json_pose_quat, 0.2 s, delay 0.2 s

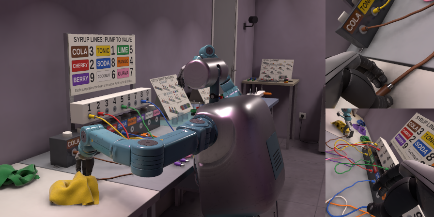R 424 -371 287, 8 17 -98, 58 79 19, 24, tips 15 27 124, 24 67 125, 7 66 125. L 499 385 15, 4 3 -100, -86 51 -2, 26, tips 15 -25 124, 25 -66 125, 7 -66 125. Base. Camera -347 1424 520, 44 -88 -18, -89 -45 0
{"right": {"position": [0.424, -0.371, 0.287], "rotation": [0.013, 0.309, 0.946, 0.096], "gripper": 0.024, "thumb": [0.015, 0.027, 0.124], "index": [0.024, 0.067, 0.125], "middle": [0.007, 0.066, 0.125]}, "left": {"position": [0.499, 0.385, 0.015], "rotation": [0.026, -0.497, 0.868, 0.003], "gripper": 0.026, "thumb": [0.015, -0.025, 0.124], "index": [0.025, -0.066, 0.125], "middle": [0.007, -0.066, 0.125]}, "base": [0.000, 0.000, 0.000]}

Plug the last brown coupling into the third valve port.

{"right": {"gripper": 0.025, "middle": [0.007, 0.067, 0.125]}, "left": {"position": [0.500, 0.387, 0.013], "gripper": 0.023, "thumb": [0.015, -0.028, 0.124], "index": [0.024, -0.066, 0.126], "middle": [0.006, -0.066, 0.125]}}
